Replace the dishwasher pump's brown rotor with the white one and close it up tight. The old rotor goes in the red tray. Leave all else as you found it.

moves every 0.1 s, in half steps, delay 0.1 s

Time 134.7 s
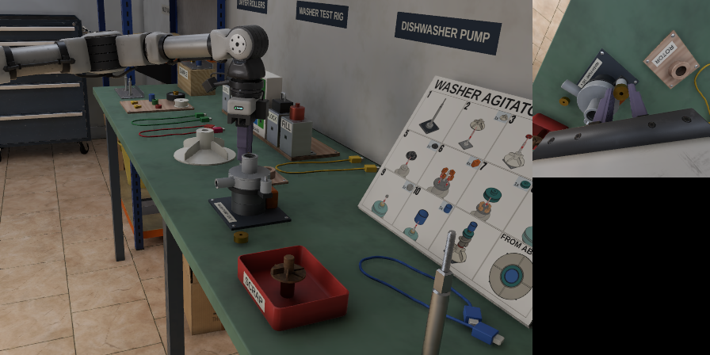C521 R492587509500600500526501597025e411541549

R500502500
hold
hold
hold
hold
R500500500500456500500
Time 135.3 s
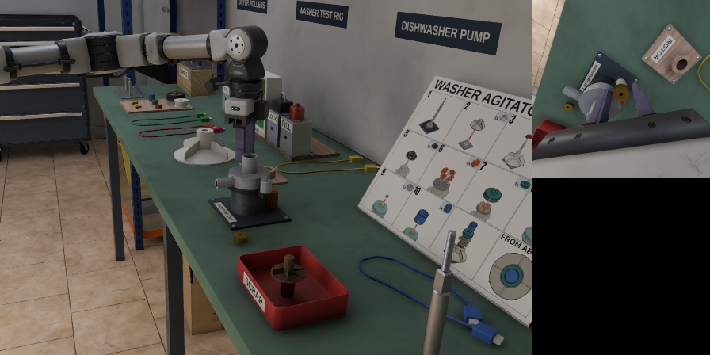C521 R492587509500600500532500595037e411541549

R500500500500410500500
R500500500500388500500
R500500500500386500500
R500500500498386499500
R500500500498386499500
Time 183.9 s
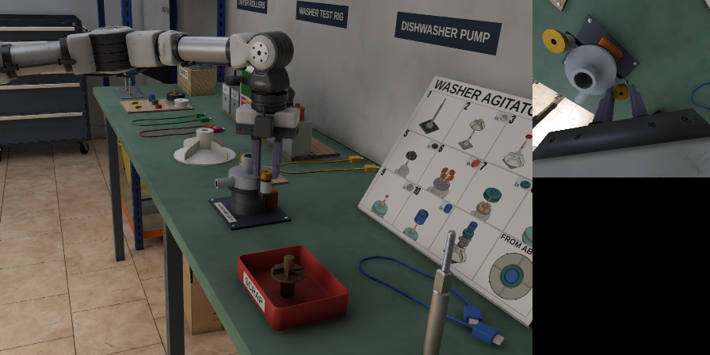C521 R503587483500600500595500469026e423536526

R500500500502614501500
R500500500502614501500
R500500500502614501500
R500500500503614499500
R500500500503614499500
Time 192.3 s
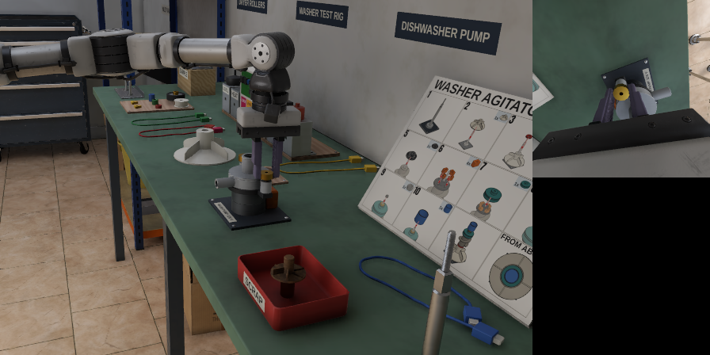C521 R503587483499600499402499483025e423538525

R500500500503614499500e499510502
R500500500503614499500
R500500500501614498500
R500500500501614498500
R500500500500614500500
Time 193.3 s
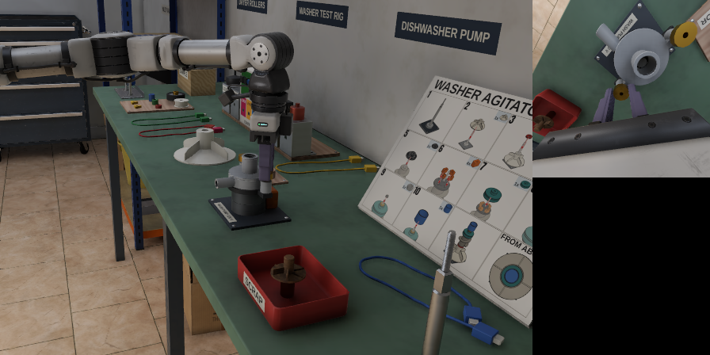C521 R503587483500600500524500597025e424539525

R500500500500514500500
hold
hold
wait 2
R500500500500456500500
R500500500500410500500
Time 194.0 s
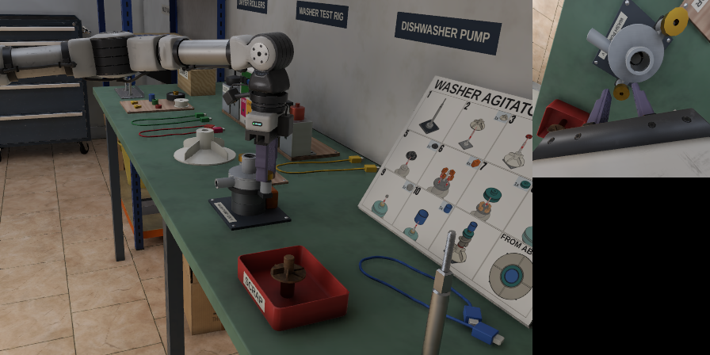C521 R503587483500600500534500594037e423539526

R500500500500388500500
R500500500500386500500
R500500500501386498500
R500500500501386498500
R500500500498386499500
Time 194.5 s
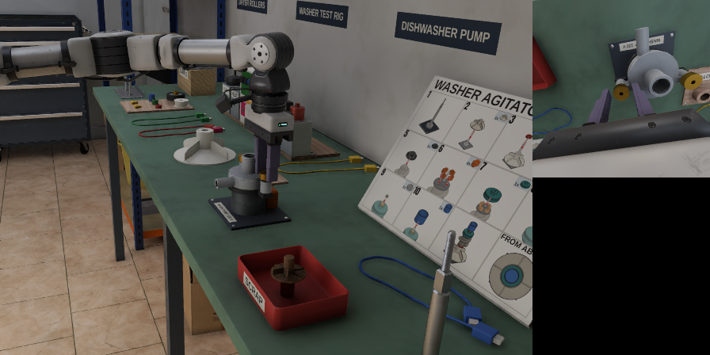C521 R503587483500600500446500584037e424538525

R500500500498386499500
R499500502498386499500
R500500500500386500500
R500500500500386500500e502504496
R501500498498388499500
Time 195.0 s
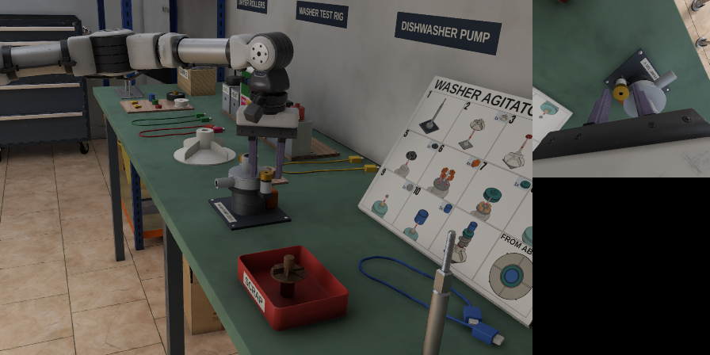C521 R503587483500600500400500498037e423538525

R500502500499388497500
R499500502501386498500
R500500500500386500500
R500500500498386499500
R500500500498386499500
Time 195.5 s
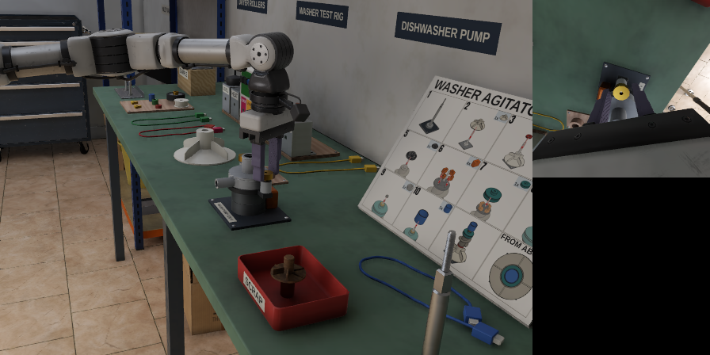C521 R503587483500600501449500414037e423538525

R500500500498386499500
R500500500500386500500
R500500500501386498500
R500498500501386498500
R500498500498386499500
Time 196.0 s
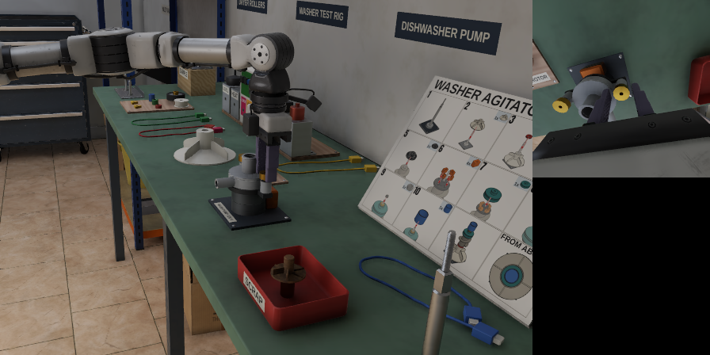C521 R503588483500600500546500411037e423537525

R500500500498386499500
R500502500500386500500e501502498
R500500500500388500500
R500500500498388499500
R500500500498386499500
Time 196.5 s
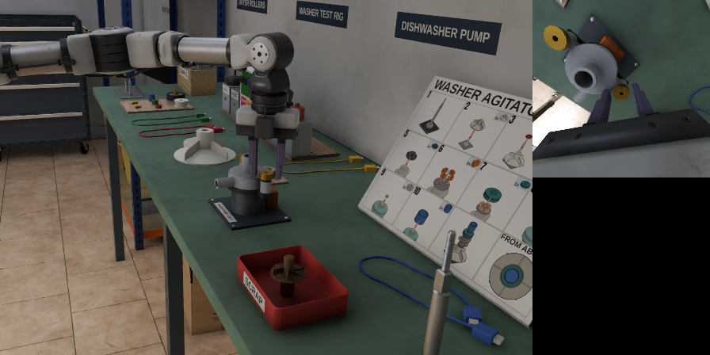C521 R503587483500600500600500493037e423537525

R500500500500392500463
R500500500500424500500
R500500500500462500500
R500500500500486500500
hold
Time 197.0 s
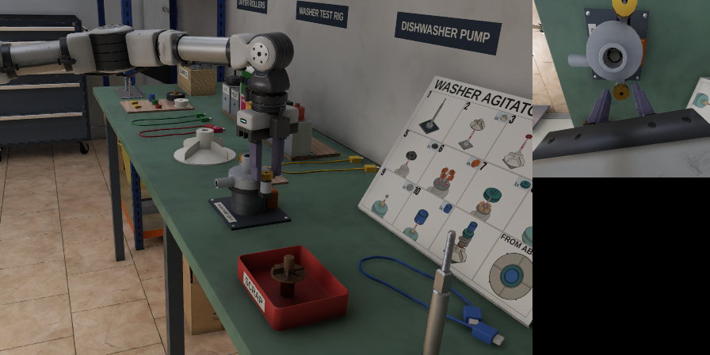C521 R503587483500600500578500563034e423536525

R500500500
hold
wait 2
R500500500500546500500
R500500500502590501500
R500500500502612501500
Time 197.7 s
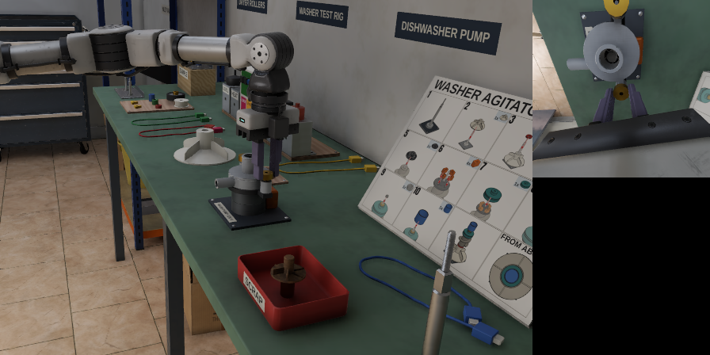C521 R503587483500600500588500547025e423536525

R500500500502614501500
R500500500502614501500
R500500500502614501500
R500500500502614501500
R500500500502614501500
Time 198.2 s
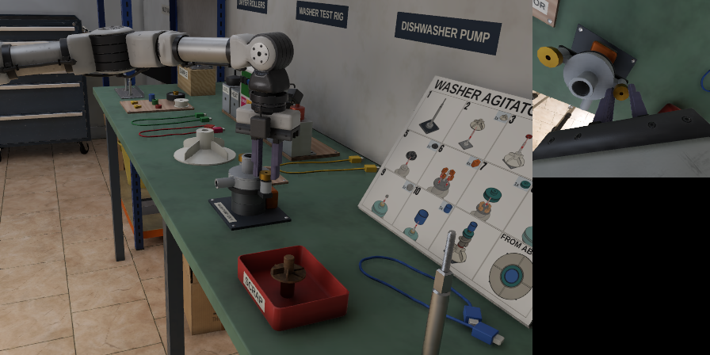C521 R503587483500600499587500450025e423537526

R500500500502614501500
R500500500502614501500
R500500500503614499500e503506499
R500500500503614499500
R500500500503614499500
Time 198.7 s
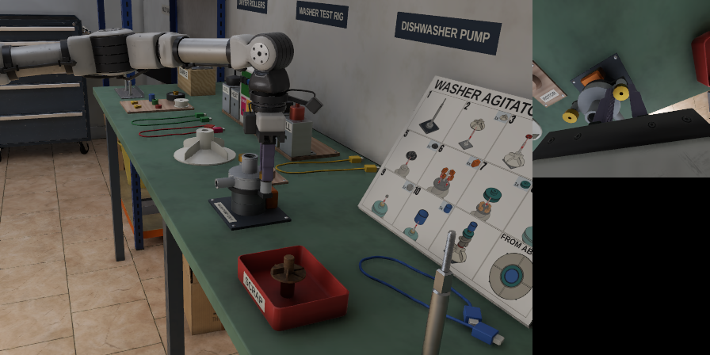C521 R503587483500600499503499400025e423538526

R500500500503614499500
R500500500504614500500
R500500500503614499500
R500500500503614499500
R500500500503614499500
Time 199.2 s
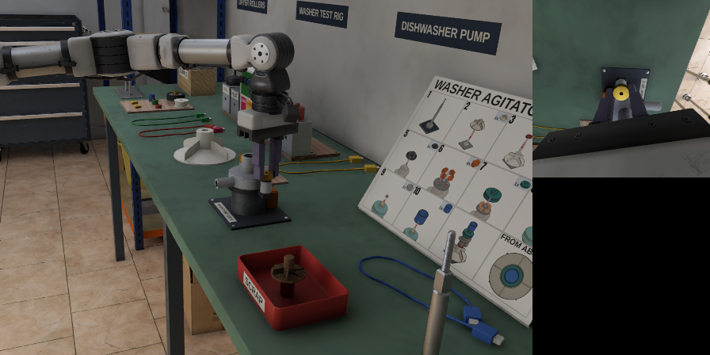C521 R503587483500600499416499445025e423538525

R500500500503614499500
R500500500503614499500
R500500500503614499500
R500500500503612499500
R500500500501614498500
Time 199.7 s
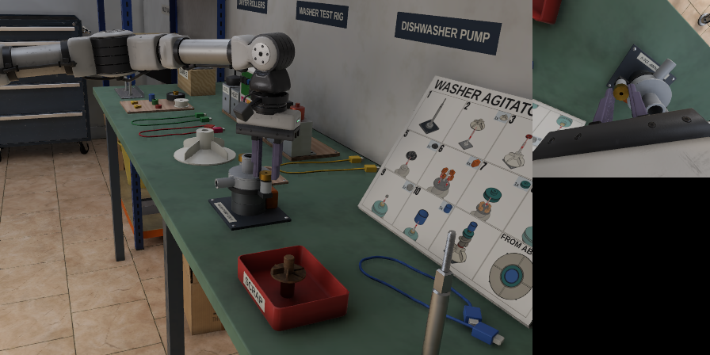C521 R503588483499600500409499542025e424538525

R500500500501614498500
R500500500501614498500
R500500500501614498500
R500500500501614498500
R500500500500608500512
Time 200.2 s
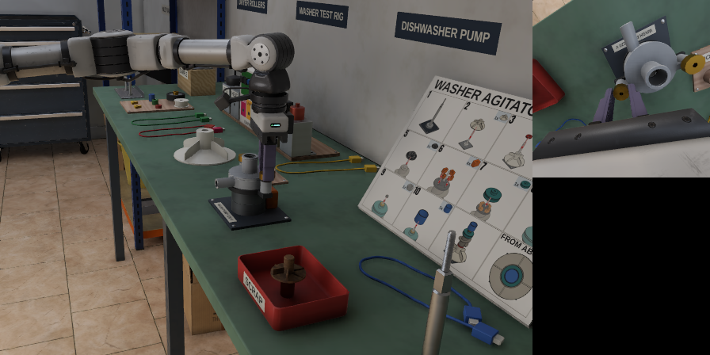C521 R503588483500600500488500599025e424538525

R500500500500576500500e499510502
R500500500501538498500
R500500500501514498500
hold
hold
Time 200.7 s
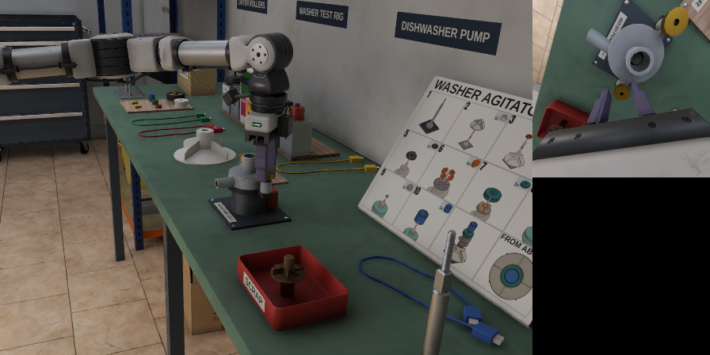C521 R503588483501600500535500594037e423539526

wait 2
R500500500500454500500
R500500500500408500500
R500500500500388500500
R500500500498386499500
R500500500498386499500
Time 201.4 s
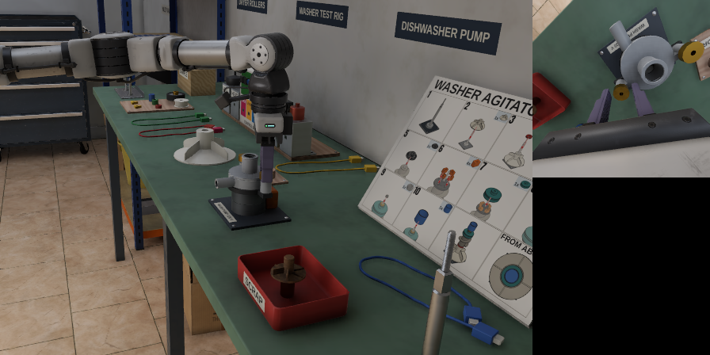C521 R503588483500600501484499599037e424539525

R500500500498386499500
R500500500500386500500
R500500500500386500500
R500500500498386499500
R500500500499388497500
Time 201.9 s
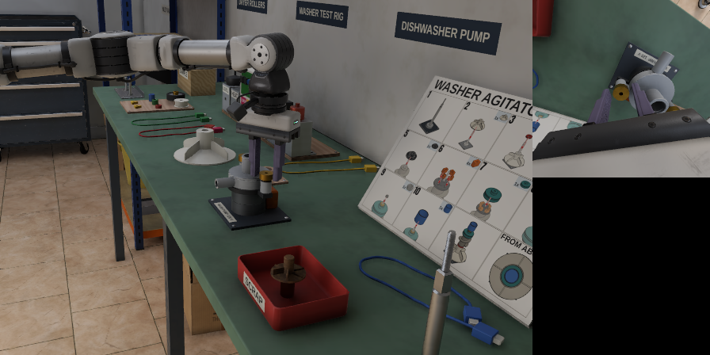C521 R503588483500600500408500538037e424539525

R500500500501388498500
R500500500500386500500
R500500500498386499500
R500500500498386499500
R500500500498386499500
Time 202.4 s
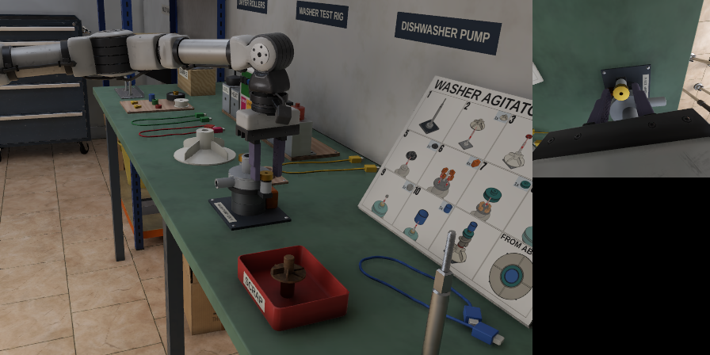C521 R503588483500600500419500442037e423538525

R500500500500386500500
R500500500500386500500
R500500500500386500500
R500500500499386497500
R500500500499386497500
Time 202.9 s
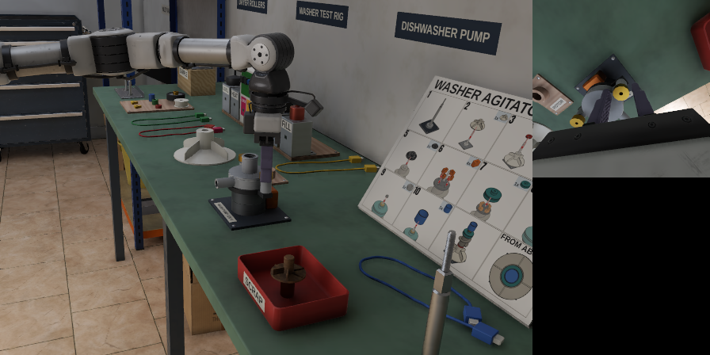C521 R503588483500600500507500400037e423537525

R500500500500386500500e501506498
R500500500500386500500
R500500500500388500500
R500500500498388499500
R500500500498386499500
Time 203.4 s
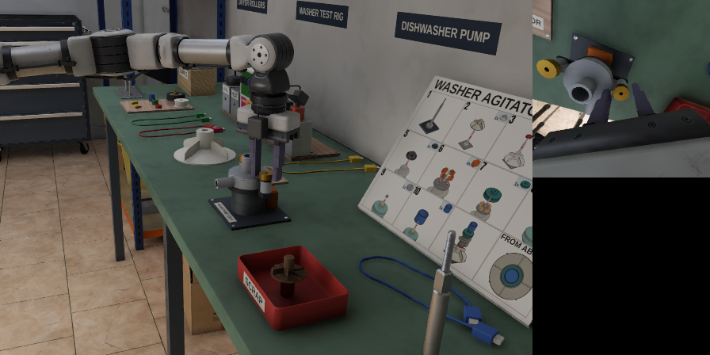C521 R503588483500600500589500454037e423538525

R500500500500386500500
R500500500500386500500
R500500500501392498463
R500500500501424498500
R500498500500462500500
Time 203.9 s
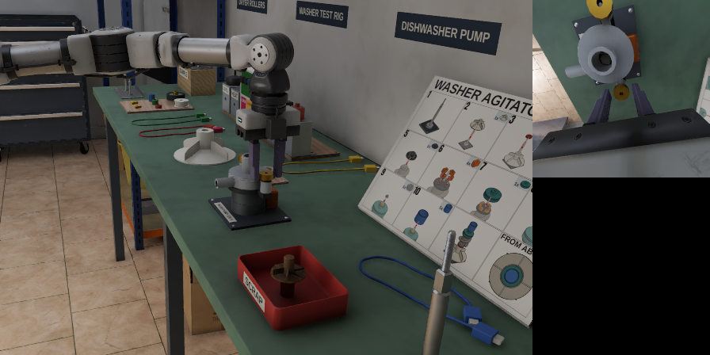C521 R503588483500600500587500550037e423537525

R500500500500486500500
R500500500
hold
hold
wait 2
R500500500500546500500
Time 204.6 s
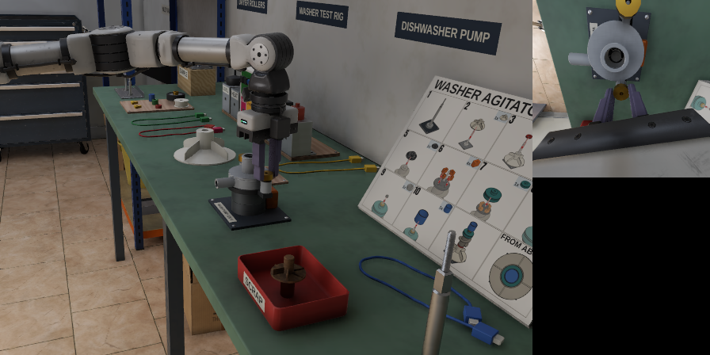C521 R503588483500600501576499565025e423537525

R500500500500592500500
R500500500499612502500
R500500500501612503500
R500500500502614501500
R500500500502614501500
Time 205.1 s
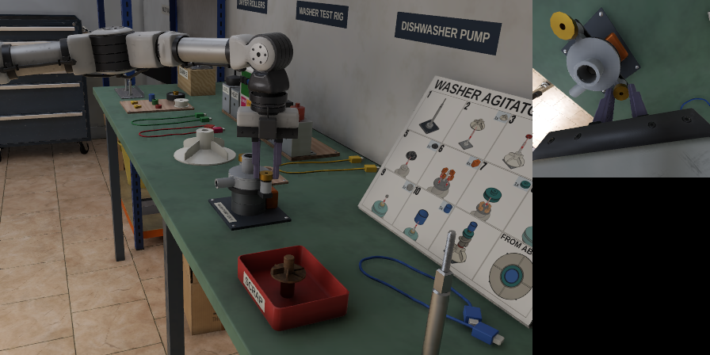C521 R503588483501600500599499489025e423537526

R500500500502614501500
R500500500504614502500
R500500500504614502500
R500500500504614502500
R500500500504614502500
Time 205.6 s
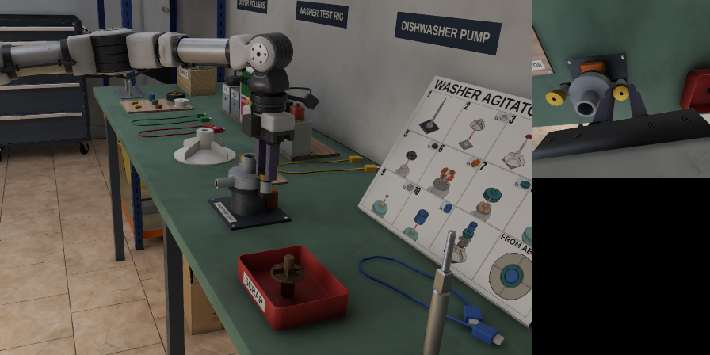C521 R503588483501600499542499409025e423537526

R500500500504614502500
R500500500504614500500
R500500500504614500500
R500500500504614500500
R500500500504614500500
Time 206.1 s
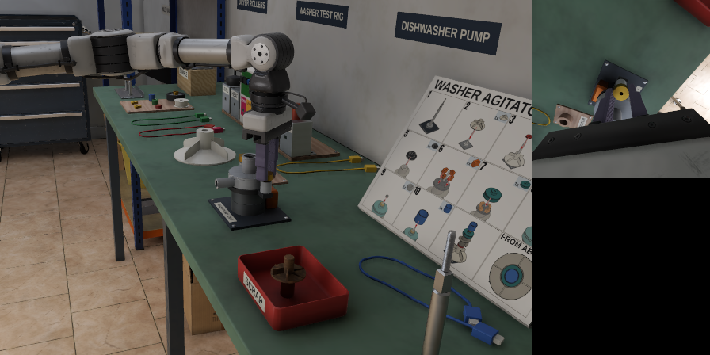C521 R503588483500600499445499416025e423538526

R500500500503614499500e500510500
R500500500503614499500
R500500500503614499500
R500500500503614499500
R500500500501614498500
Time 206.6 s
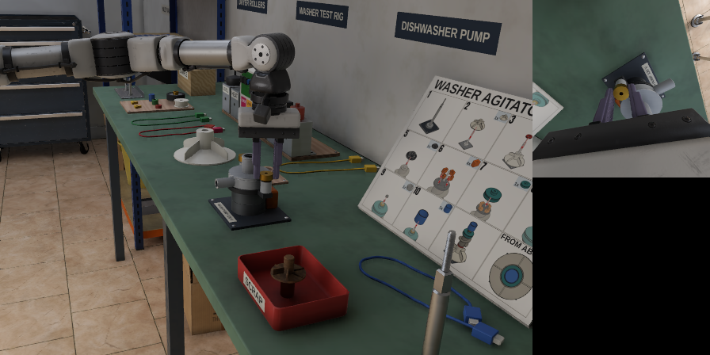C521 R503588483499600500400499503025e424539525

R500500500501614498500
R500500500501614498500
R500500500501614498500
R500500500501614498500
R500500500500614500500
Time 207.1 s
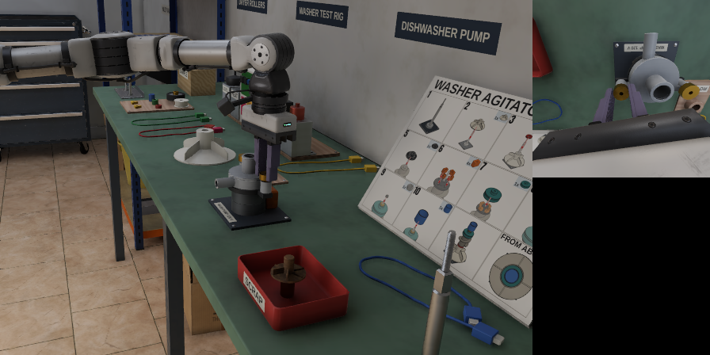C521 R503588483500600500450500587025e424539525

R500500500500614500500
R500500500500606500512
R500500500500574500500
R500500500500540500500
hold
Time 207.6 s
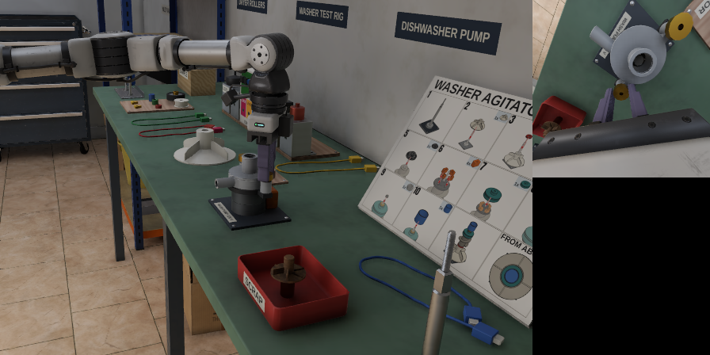C521 R503588483500600500530500595025e424539525

hold
hold
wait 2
R500500500500464500500
R500500500501428498500
R500500500501410498500
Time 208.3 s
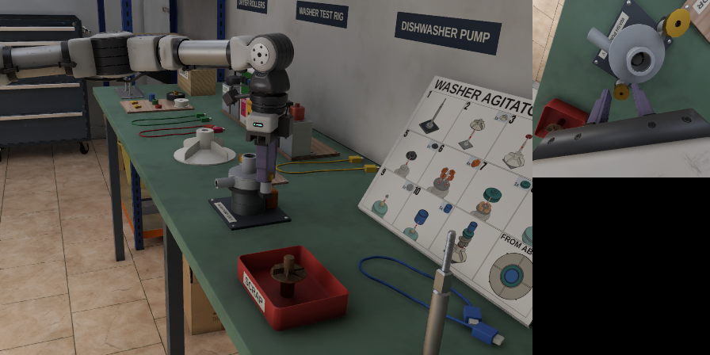C521 R503588483500600500526500597037e424539525

R500500500500408500500
R500500500500408500500
R500500500500414500463
R500500500498438499500
R500500500498466499500
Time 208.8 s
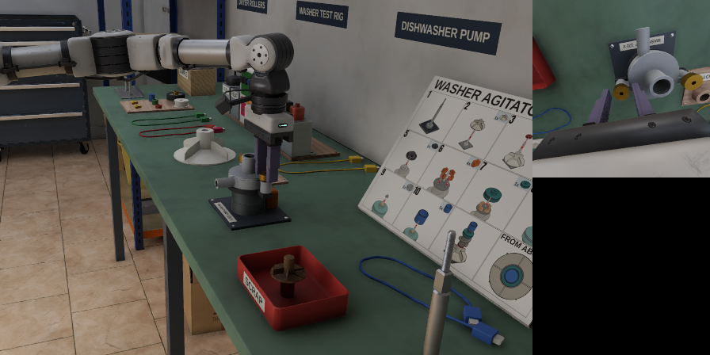C521 R503588483500600501448499586037e424538525

hold
R500502500
hold
hold
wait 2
R500502500500534500500
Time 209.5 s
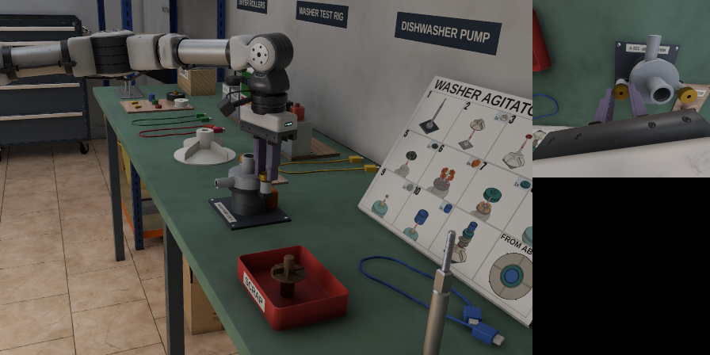C521 R503588483500600500436500577025e423538526

R500502500502568501500
R500502500502588501500
R500502500502586501500e500510500
R500502500502564501500
R500502500502538501500
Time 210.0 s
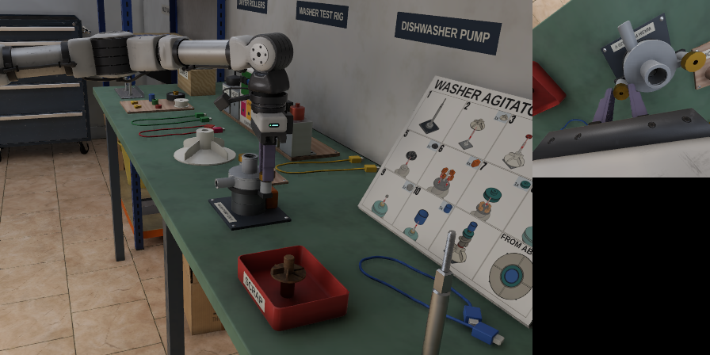C521 R503588483500600500487500599025e423539526

R500502500502520501500
hold
hold
R500502500502536501500
R500502500502560501500
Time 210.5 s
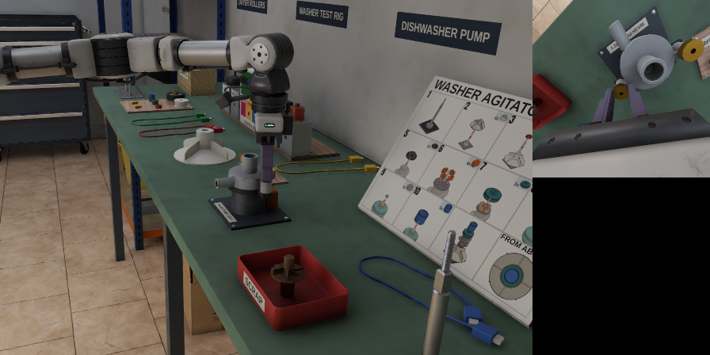C521 R503588483500600500498500600026e424539525

R500502500502550501500
R500502500500524500500
hold
hold
R500502500500504500512
hold
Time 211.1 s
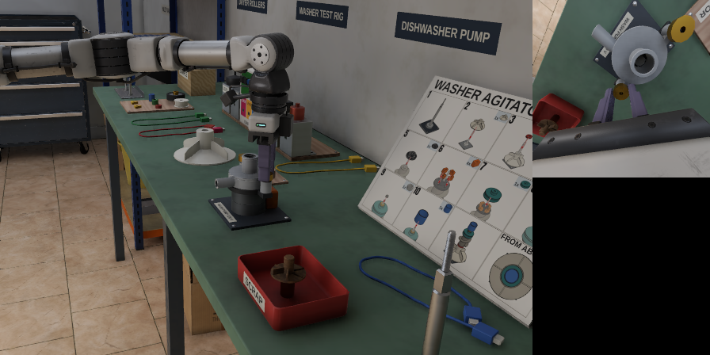C521 R503588483500600500524500597026e424539525

hold
R500502500500502500500
hold
R500498500
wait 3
R500492500
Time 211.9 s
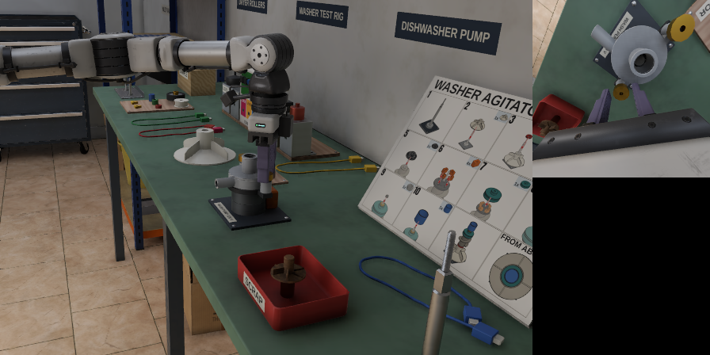C521 R503588483500600500525500597038e424539525

R500484500
R497468501501498498500
R496454500500496496500
R487442501499490488500
R479438502497484481500
